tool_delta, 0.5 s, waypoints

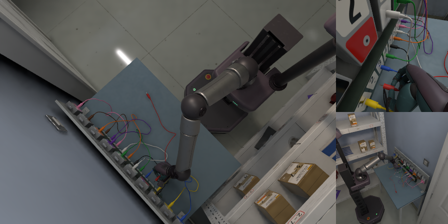R -50 1416 -135, -15 82 -55, -63 34 69, 1, tips 17 35 106, 18 57 108, 6 45 63, -10 43 56, -22 41 51. Base. Camera 1497, 0 99 15, 100 0 0

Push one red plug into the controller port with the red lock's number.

R502502503500501500499t501506497i502493497m500500500r500499500l500500500 B500500500
